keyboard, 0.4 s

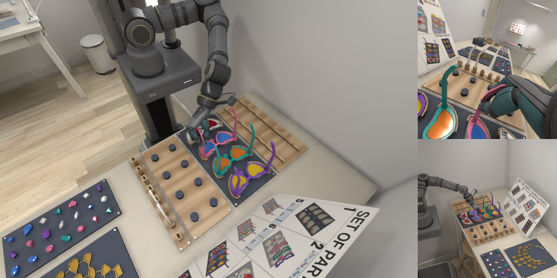R -29 511 343, 19 90 -40, -87 -3 -50, 0, tips 13 32 104, 14 44 106, 5 38 55. Base. Camera 1434, -1 82 57, 100 2 0

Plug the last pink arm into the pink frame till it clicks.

> f7 w1 q3 thumb 3 16 -8 index 3 -16 -9
